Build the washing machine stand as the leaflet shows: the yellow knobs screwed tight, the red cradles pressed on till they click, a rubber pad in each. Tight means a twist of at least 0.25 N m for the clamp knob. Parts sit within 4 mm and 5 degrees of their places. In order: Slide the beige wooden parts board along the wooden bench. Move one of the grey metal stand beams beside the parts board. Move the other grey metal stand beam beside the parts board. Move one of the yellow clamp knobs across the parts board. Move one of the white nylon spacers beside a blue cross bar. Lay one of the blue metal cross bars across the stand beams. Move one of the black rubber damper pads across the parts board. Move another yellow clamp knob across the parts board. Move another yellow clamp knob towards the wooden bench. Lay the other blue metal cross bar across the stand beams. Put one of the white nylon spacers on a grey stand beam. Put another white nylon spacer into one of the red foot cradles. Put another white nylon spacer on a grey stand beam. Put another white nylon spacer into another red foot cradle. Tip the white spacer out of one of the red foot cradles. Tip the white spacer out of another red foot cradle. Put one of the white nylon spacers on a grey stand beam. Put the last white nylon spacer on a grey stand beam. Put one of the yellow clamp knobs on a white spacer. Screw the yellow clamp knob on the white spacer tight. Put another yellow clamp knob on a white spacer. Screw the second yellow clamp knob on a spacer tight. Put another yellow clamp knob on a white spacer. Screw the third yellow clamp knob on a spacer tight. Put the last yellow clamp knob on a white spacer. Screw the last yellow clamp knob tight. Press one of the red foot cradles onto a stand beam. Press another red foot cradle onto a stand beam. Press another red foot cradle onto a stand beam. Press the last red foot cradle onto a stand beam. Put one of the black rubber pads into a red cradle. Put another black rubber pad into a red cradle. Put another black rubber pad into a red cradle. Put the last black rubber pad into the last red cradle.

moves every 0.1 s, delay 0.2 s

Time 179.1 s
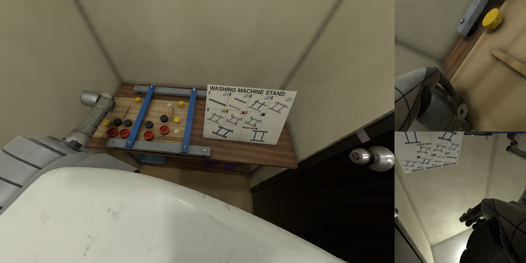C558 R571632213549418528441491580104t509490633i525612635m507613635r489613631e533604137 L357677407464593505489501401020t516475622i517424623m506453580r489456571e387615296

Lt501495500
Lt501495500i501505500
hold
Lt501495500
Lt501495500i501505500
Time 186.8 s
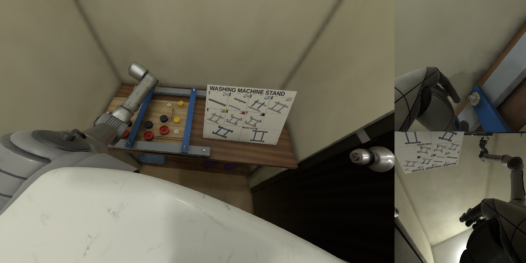C558 R571632212550418528441491580104t509490633i525612635m507613635r489613631e533604137 L414658438464593510486505401021t515475622i517423624m507453580r489456571e416615324

L450503461498499500500
L451503460498499500500
L450503461498499500500
L450504461
L450504461498499500500
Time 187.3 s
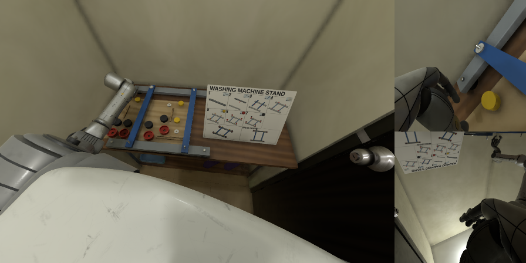C558 R571632212549418528441491580104t509490633i525612635m507613635r489613631e533604137 L389660418464593508487503401021t515475622i517423624m507453580r489456571e397618305

L451503462498498500500
L454503465
L460502469499499500500
L470502476
L480501484
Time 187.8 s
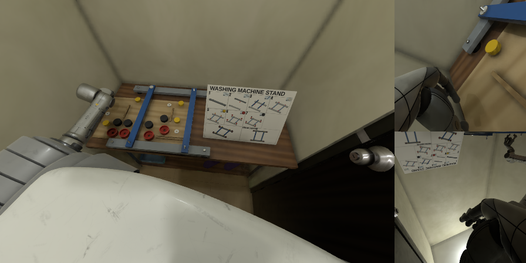C558 R571632213549418528441491580104t509490633i525612635m507613635r489613631e533604137 L364663400464593505489501401021t515475622i517423624m507453580r489456571e382614287

L490500492
hold
hold
hold
hold
hold
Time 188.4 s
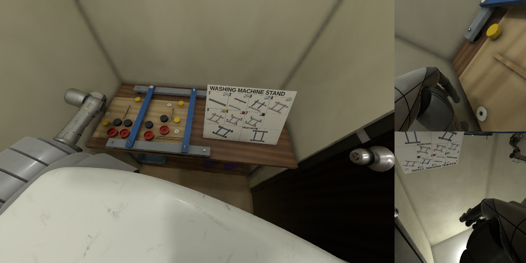C558 R571632212549418528441491580104t509490633i525612635m507613635r489613631e533604137 L356663394464593504489500401021t515475622i517423624m507453580r489456571e377611281

L501500500
hold
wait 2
L501511501
L502522501
L502528501
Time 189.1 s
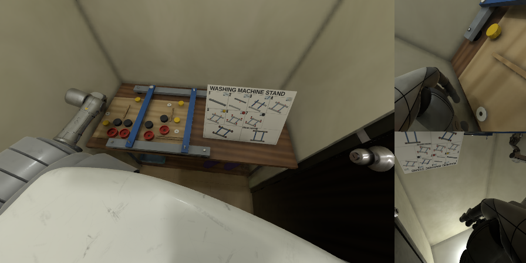C558 R571632213549418528441491580104t509490633i525612635m507613635r489613631e533604137 L356664394464593504489500401021t515475622i517423624m507453580r489456571e377611281

L501525501500499501500
L501520500
L501513499
L501506499
hold
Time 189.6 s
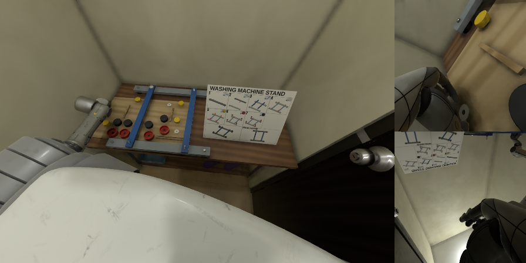C558 R571632212550418528441491580104t509490633i525612635m507613635r489613631e533604137 L356676395464593503490500400021t515475622i517423624m507453580r489456571e382616283

hold
L501501500
Lt500498500i500502500
Lt501495500i501505500
hold
Lt501495500i501505500
Lt501495500i501505500
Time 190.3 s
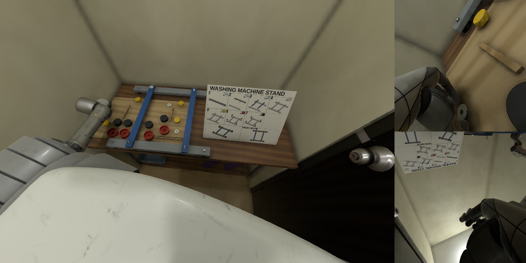C558 R571632213549418528441491580104t509490633i525612635m507613635r489613631e533604137 L356677395464593504490501400019t516474622i517424623m507453580r489456571e383617283

Lt501495500i501505500
Lt501495500i501506500
Lt501495500
Lt501495500i501507499
Lt501495500i501507499
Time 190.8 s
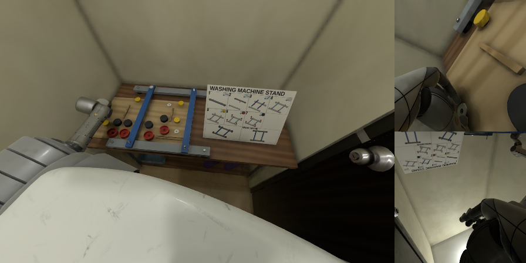C558 R571632213550418528441491580104t509490633i525612635m507613635r489613631e533604137 L356677395464593504490501400010t517466622i517426624m507453580r489456571e383617283

Lt500499500i501503499
Lt500496498i501506497m500500498r500500498
Lt500496498m500500496r500500497
L500498498t500495498i501507498r500500497
L501494498m500500497r500500497
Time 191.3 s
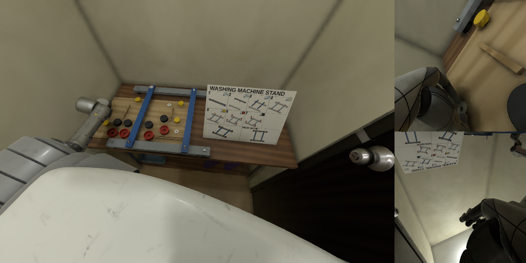C558 R571632213550418528441491580104t509490633i525612635m507613635r489613631e533604137 L356677395464593504490501400006t517463623i517427624m507453580r489456571e383617283

L501490499m500500497r500500497
L502486499t500496499i500504499m500500497r500500497
L508482493500499500500t500497499m500500497r500499497
L517479485500497500500
L530480473500494500500m500499500r500499500
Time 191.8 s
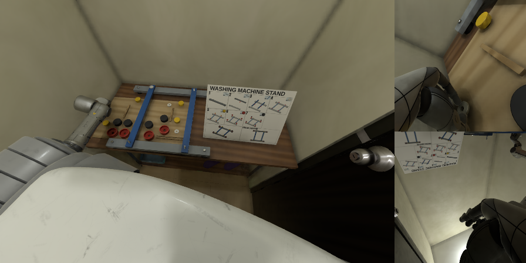C558 R571632212549418528441491580104t509490633i525612635m507613635r489613631e533604137 L356674395464593504490500400006t517463622i518428624m507453574r489456566e382615282

L539482464499491500500r500500501
L544483460499490500500t500496499
L546483459500489500500i501504499
L546483459499489500500t501495498i501505498m500500499r500500499
L546484459499489500500t501494498m500500498r500499498
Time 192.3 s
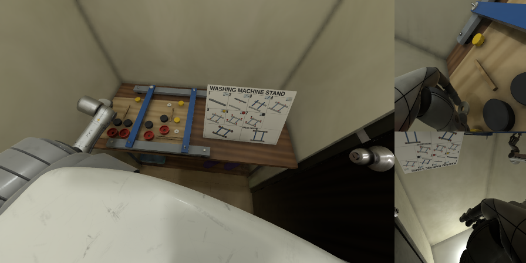C558 R571632213550418528441491580104t509490633i525612635m507613635r489613631e533604137 L371664380464593500501500400006t517463622i518429624m507452573r489455565e384621269

L547483459499490500500i501506498
L547484458499490500500m500500498r500499498
L547483458498489500500e525515486
L546484459498489500500
L543485462499490500500
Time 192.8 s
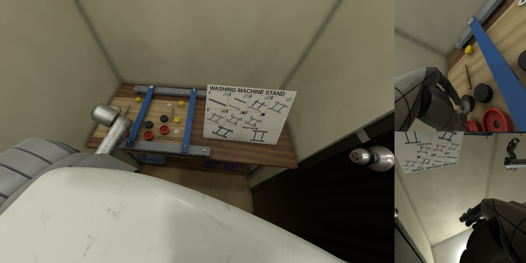C558 R571632213550418528441491580104t509490633i525612635m507613635r489613631e533604137 L395655359464593494519501402006t518462622i518429624m507452571r489454563e396631255

L539487466499491500500
L530489474498493500500
L521493483498495500500
L511497492t500498500i500503500m500500499
Lt499502502i499499502m500501510r500503509
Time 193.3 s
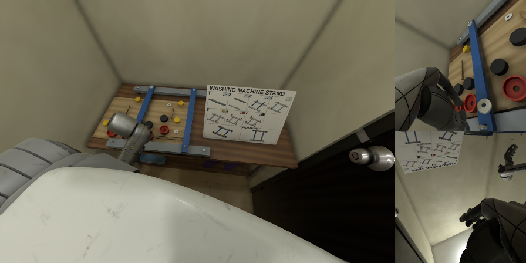C558 R571632213550418528441491580104t509490633i525612635m507613635r489613631e533604138 L414648340466593489535502406000t518458621i519434622m507452570r489454562e409637250

L501500500t500499502i500501502
Lt500498501i500503501
Lt501496500i501505500
Li501506500
L501498500t499506500i500501500
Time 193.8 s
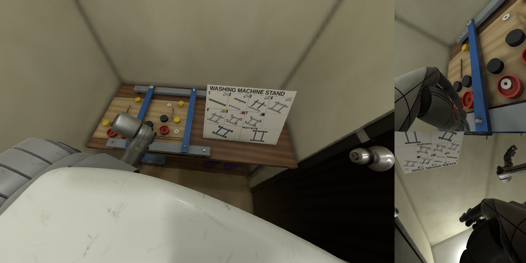C558 R571632213550418528441491580104t509490633i525612635m507613635r489613631e533604137 L417647338466593487537500407000t518456623i519435624m507454579r489457571e412638250

L501491500t498510500i499496500
L500484500t498512500i499492499
L500481501t498511500i498490500e509504511
L501484501t498511500i498489500e516507510
L502491500t499510500i499491500e513506506
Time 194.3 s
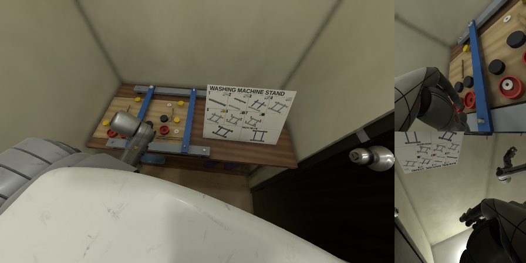C558 R571632213550418528441491580104t509490633i525612635m507613635r489613631e533604137 L417644338466593487537500407003t517463622i519435624m507453580r489457571e412638252

L501496500
L500499500
Li500499500
hold
hold
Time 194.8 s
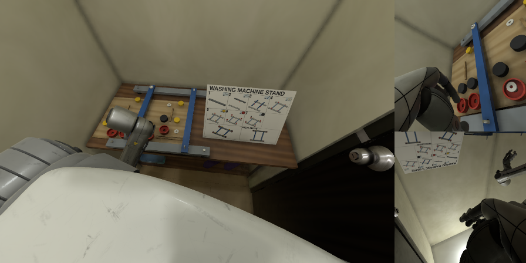C558 R571632213550418528441491580104t509490633i525612635m507613635r489613631e533604137 L417640338466593487537500407022t515476622i517423624m507453580r489457571e416640255

L500500501
hold
hold
L501500502500501500500
L506503510500505499500
L511507521499511497500
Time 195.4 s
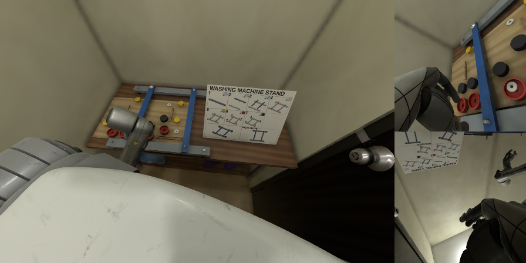C558 R571632213550418528441491580104t509490633i525612635m507613635r489613631e533604137 L417640338466593487537500407022t515476622i517422624m507453580r489457571e416640255

L517511534498519495500
L521513544498525493500
L525515551498529492500
L527516555498530491500
L527517555498531491500
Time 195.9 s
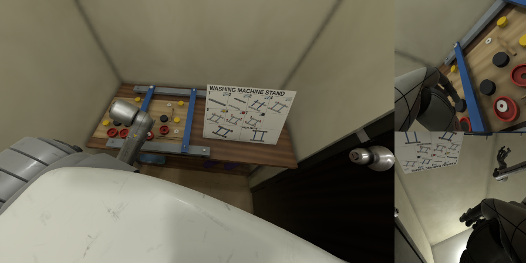C558 R571632213550418528441491580104t509490633i525612635m507613635r489613631e533604137 L424645354470595493508495400023t515476622i517422624m507453580r489457571e414639262

L527517555498531490500
L527517555498531490500
L527516556498531490500
L527516556499531490500
L527516556499530490500
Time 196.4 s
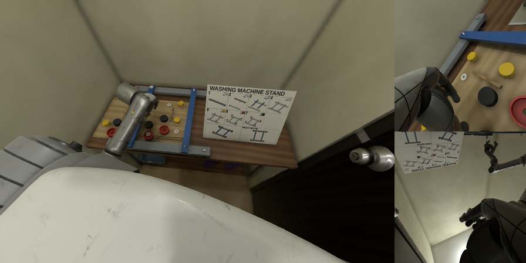C558 R571632213549418528441491580104t509490633i525612635m507613635r489613631e533604137 L439655382483598499455491411023t515476622i517422624m507453580r489457571e407634283

L525515552499528491500
L522512547499525492500
L517508536499520493500
L513505524500514495500
L506501511
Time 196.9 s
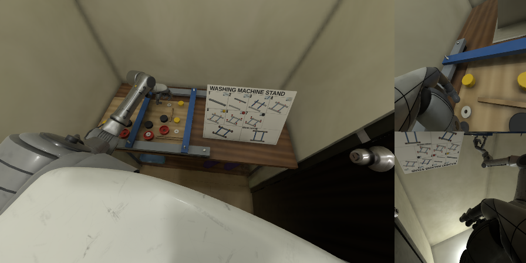C558 R571632212550418528441491580104t509490633i525612635m507613635r489613631e533604137 L452663408497600499417497444023t515476622i517422624m507453580r489457571e408622311

L503499502501502499500
hold
hold
hold
hold
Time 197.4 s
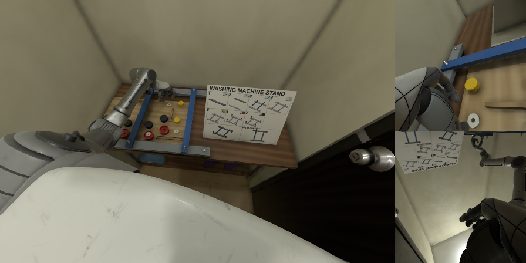C558 R571632212550418528441491580104t509490633i525612635m507613635r489613631e533604137 L454664413500600500412500452023t515476622i517422624m507453580r489457571e412617319

hold
hold
hold
L500510498
L500521498501500501500
L501527498
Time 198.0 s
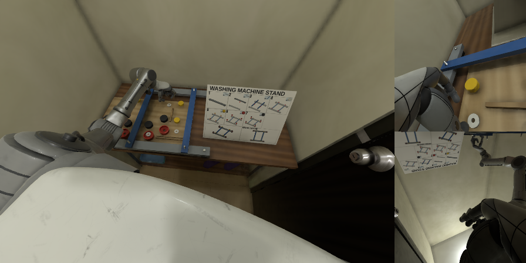C558 R571632213550418528441491580104t509490633i525612635m507613635r489613631e533604137 L454664413500600500412500452023t515476622i517422624m507453580r489457571e412617319

L501524499e510506498
L501518499e509505499
L500512499
L500505499
L500501499
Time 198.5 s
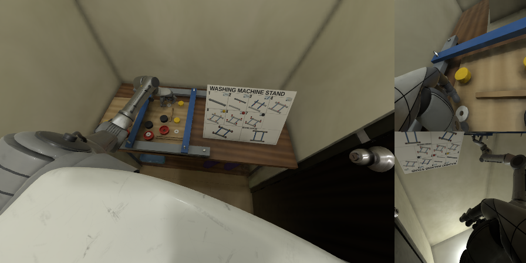C558 R571632212550418528441491580104t509490633i525612635m507613635r489613631e533604137 L454676412500600500412500452023t515476622i517422624m507453580r489457571e416620318

L500500499500500500500
hold
Lt500498500i500501500
Lt501495500i500505500
Lt501495500
Lt501495500
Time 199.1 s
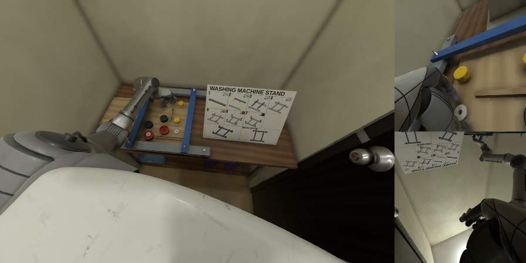C558 R571632213550418528441491580104t509490633i525612635m507613635r489613631e533604137 L454677413500600500412500452022t515476622i517423623m507453580r489457571e416620318

Lt501495500i501505500
Lt501495500
Lt501495500i501505500
Lt501495500i500505500
Lt500499500
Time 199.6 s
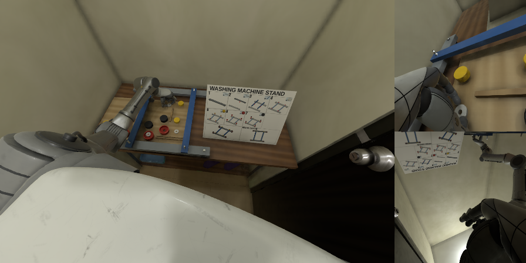C558 R571632213550418528441491580104t509490633i525612635m507613635r489613631e533604137 L454677413500600500412500452011t517468622i518428623m507453580r489457571e416620318

Lt500497499i500502499
Lt501495498i501505498m500500497r500500497
hold
Lt501494498m500500496r500500497
L500496499m500500497r500500497
L500492499t500494499m500500497r500500497
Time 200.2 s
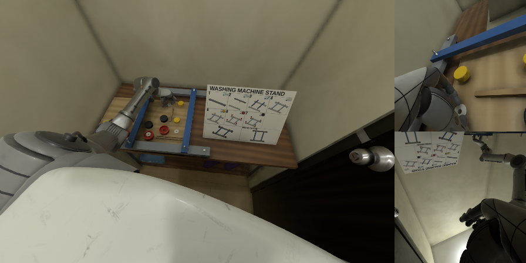C558 R571632213550418528441491580104t509490633i525612635m507613635r489613631e533604137 L454677413500600500412500452009t517466622i518429623m507453578r489457569e416620318

L500488499t500495499m500500497r500500497
L502486500t500496499m500500497r500499497
L511481507500499500500t500497499i500503499
L522477516500498500500t500497499m500499499r500498500
L535477526500497500500t500497499m500499501r500499501
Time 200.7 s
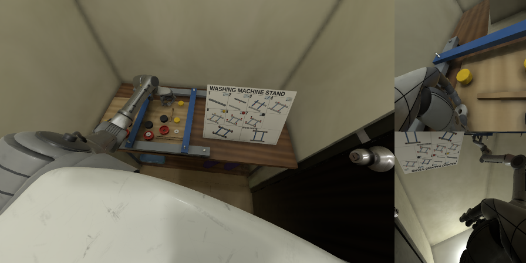C558 R571632212550418528441491580104t509490633i525612635m507613635r489613631e533604137 L454674413500600500412500452009t517466623i518429624m507453573r489457564e415620318

L544478533500496500500t500497499
L550479537500495500500
L551478537501495500500
L548479535501495500500t500496499i501504499
L543480531501496501500t500496499i501505499
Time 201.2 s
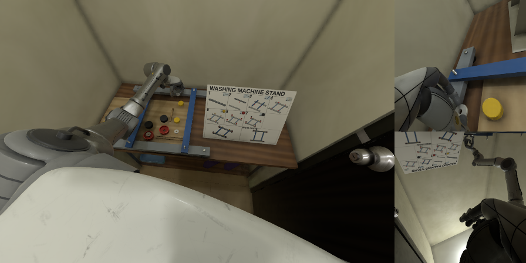C558 R571632212550418528441491580104t509490633i525612635m507613635r489613631e533604137 L472663426500600499415500447009t517466622i518429624m507452573r489455564e429613331

L533484524501496501500t500495498i501505498m500500499
L523489516t500494498i501506498m500500498r500500499
L511494507t500494498r500499498
Lt500495499i501505498m500500498
Lt500496499m500500499
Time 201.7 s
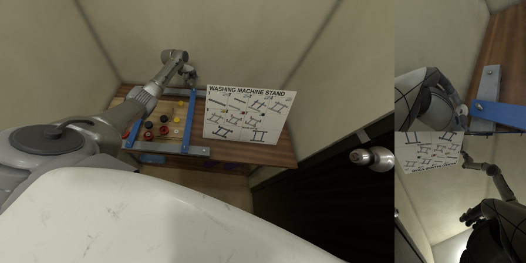C558 R571632212550418528441491580104t509490633i525612635m507613635r489613631e532604137 L491655441499600499419499441009t517466622i518429624m507452572r489455564e448600344

Lt500496499i500504499m500500501r500501501
L501500498501500499500t500496499r500501502
L505502492503500498500t500496499m500500502
L508504485505499497500t500496499
L508506483505499497500
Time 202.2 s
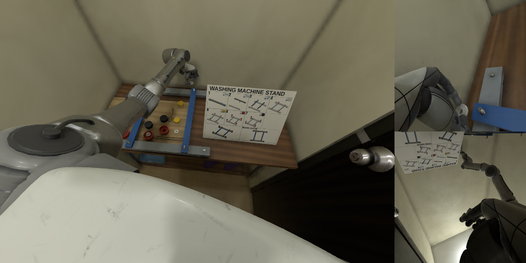C558 R571632212550418528441491580104t509490633i525612635m507613635r489613631e533604137 L492655441500600500419500441009t517466623i518429624m507452571r489455563e449600345

L506507486504500498500
L504509492
L502510497500500499500
L501509499
L500507499
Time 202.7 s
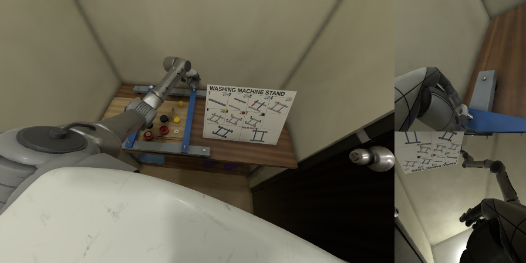C558 R571632212550418528441491580104t509490633i525612635m507613635r489613631e533604137 L496658436503600507420507441009t517466623i518429624m507452573r489455564e445610337

L500506499
L500506499
L500507499
L500507499
L500503499
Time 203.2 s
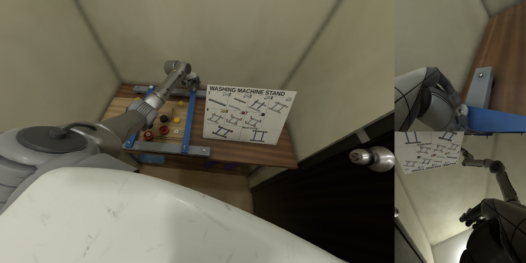C558 R571632212550418528441491580104t509490633i525612635m507613635r489613631e533604137 L496663436504600507420507441009t517466623i518429624m507452573r489455564e446610337

hold
hold
hold
hold
L499499499t500496499i501504498m500501501r500500501
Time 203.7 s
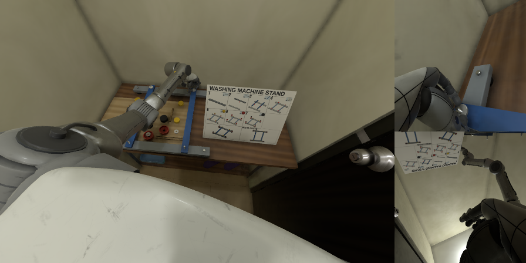C558 R571632212550418528441491580104t509490633i525612635m507613635r489613631e533604137 L496665436504600507420507441009t517466623i518429624m507452573r489455564e447610337

Lt500496499
Lt500496499
Lt499497499
Lt499496499
Lt499497499i500503499
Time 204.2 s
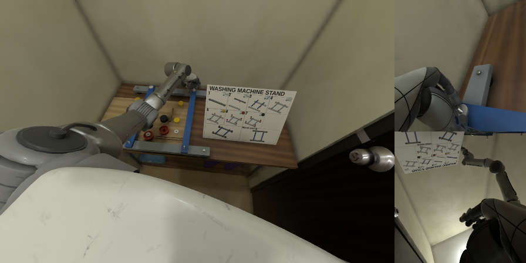C558 R571632212550418528441491580104t509490633i525612635m507613635r489613631e533604137 L495665436504600507420507441008t517466623i518429624m507453573r489455565e446610337

Lt500499500i500501500
Lt500501500i500499500
hold
Lt500502500i500498500
Lt499506500i499496500m500500503r500501503
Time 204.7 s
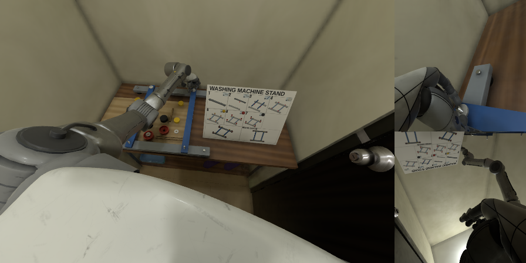C558 R571632212550418528441491580104t509490633i525612635m507613635r489613631e533604137 L495665436504600507420507441009t517466623i518429624m507453573r489455565e447610337

Lt499509500i499493500m500500505r500501504
Lt499509500i499494500m500500505r500501504
Lt499505499r500501503
Li500500499m500500502
L500498498i500501500
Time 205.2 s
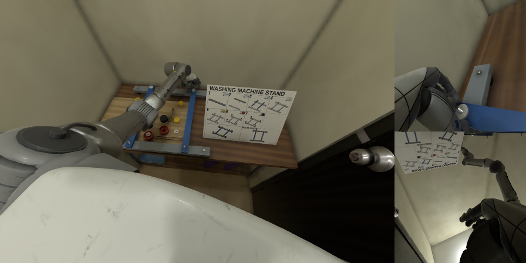C558 R571632212550418528441491580104t509490633i525612635m507613635r489613631e533604137 L495665436504600507420507441022t515475623i517422624m507453579r489456569e447610337

L500494498i500501500r500500501
L499489498
L498483494500499500500
L496481486500497500500
L491487470499494500500
L486497455499492500500
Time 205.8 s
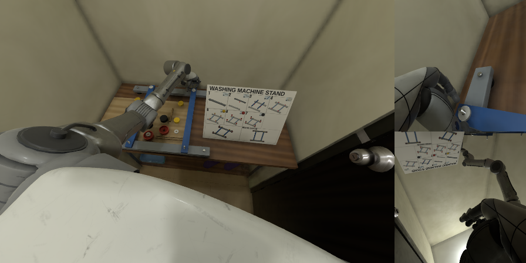C558 R571632212550418528441491580104t509490633i525612635m507613635r489613631e533604137 L495661435504600507420507440022t515476622i517422624m507453580r489457571e445611336

L483503444498490500500e478539451
L482505441498489500500
L482506440498488501500
L482507440497488501500
L482506440497489501500
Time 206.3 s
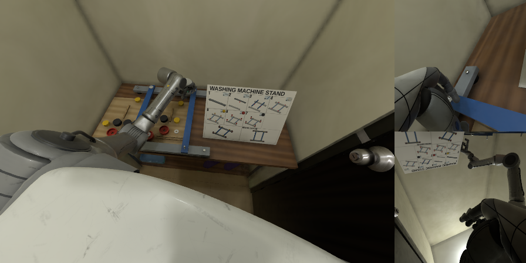C558 R571632212550418528441491580104t509490633i525612635m507613635r489613631e533604137 L488659413503600506430507429022t515476622i517422624m507453580r489457571e433627316

L481506440497489501500
L481506440498488501500e495519441
L482506441498488500500e498516440
L483505445497490500500e499511444
L485505452497491501500e499506451
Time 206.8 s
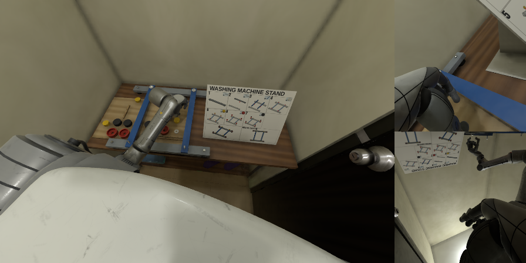C558 R571632213550418528441491580104t509490633i525612635m507613635r489613631e533604137 L478662383501600504447504416022t515476622i517422624m507453580r489457571e427640287

L489505463498493501500
L493504475498495501500
L497502487
hold
hold
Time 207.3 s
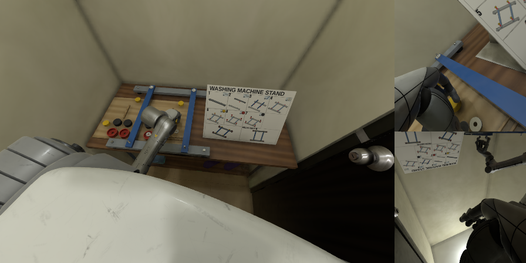C558 R571632213550418528441491580104t509490633i525612635m507613635r489613631e533604138 L471664361500600502460502408022t515476622i517422624m507453580r489457571e427643264

L500500500500500500500
hold
hold
hold
hold
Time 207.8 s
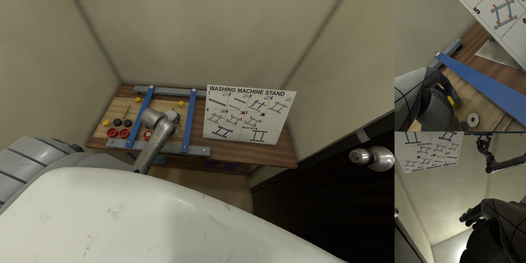C558 R571632213550418528441491580104t509490633i525612635m507613635r489613631e533604137 L470665360500600501460501408022t515476622i517422624m507453580r489457571e426643262

L501500501
L501501501
hold
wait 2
L500510501
L500521501499500500500
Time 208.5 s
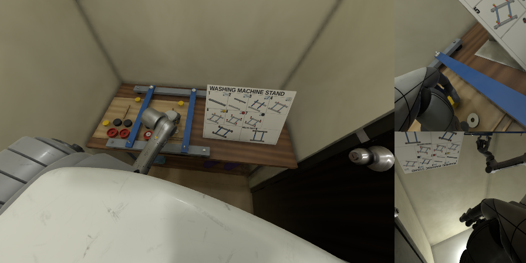C558 R571632213550418528441491580104t509490633i525612635m507613635r489613631e533604137 L471665360500600501460501408022t515476622i517422624m507453580r489457571e427643263

L500526500
L500524500
L500519500e497500496
L500512500e493499499
L500506500e494499500
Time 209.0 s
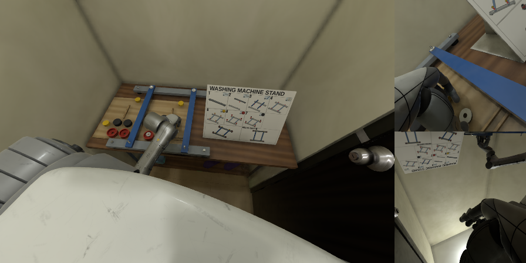C558 R571632213550418528441491580104t509490633i525612635m507613635r489613631e533604137 L471674360500600500460500408022t515476622i517422624m507453580r489457571e427643260

hold
hold
Lt500499500i500501500
Lt501496500i501505500
hold
Lt501496500
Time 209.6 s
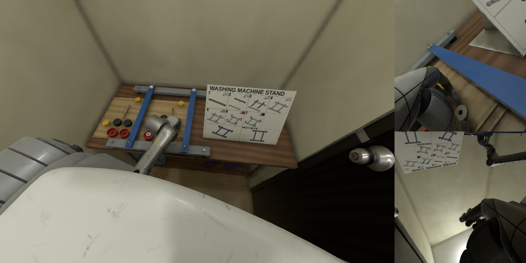C558 R571632213550418528441491580104t509490633i525612635m507613635r489613631e533604137 L471677361500600500460500408022t515476622i517423623m507453580r489457571e425643260

Lt500496500i500505500
Lt500496500
Lt501496500i501505500
Lt501496500i501505500
Lt501496500
